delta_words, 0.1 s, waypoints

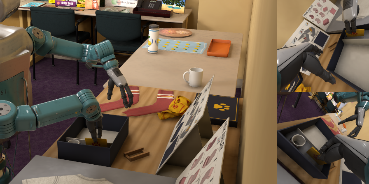R -141 770 1419, 9 100 1, 16 -2 99, 0, tips 15 39 124, 22 53 125, 5 52 125. L -66 703 1620, 0 100 0, -71 0 70, 96, tips 15 9 124, 22 -103 125, 4 -103 125. Base. Camera 865, 1 38 93, 100 -2 0

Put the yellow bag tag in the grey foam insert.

R right 5 down 31 near 1 tipaway 1 tipleft 4 open 1t500512496i499493497m500493496 L left 1 tipaway 0t500500500i500501500m500499500 B500500500
